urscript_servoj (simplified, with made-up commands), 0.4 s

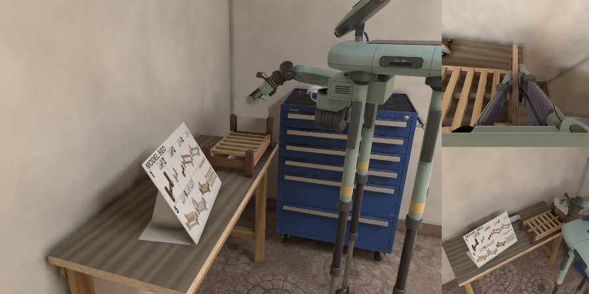R joints 97 97 -64 136 -99 64 31, 679 -126 251, 76 6 -64, 21 -96 17, 8. Torso joints 620. Base. Camera -152 1391 660, 52 -77 -36, -83 -55 -2
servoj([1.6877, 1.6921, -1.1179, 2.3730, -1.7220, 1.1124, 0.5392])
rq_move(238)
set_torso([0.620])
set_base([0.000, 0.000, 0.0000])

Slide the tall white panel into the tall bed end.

servoj([1.7226, 1.5755, -1.1836, 2.3280, -1.6656, 1.0609, 0.4703])
rq_move(255)
set_base([0.000, 0.000, 0.0001])
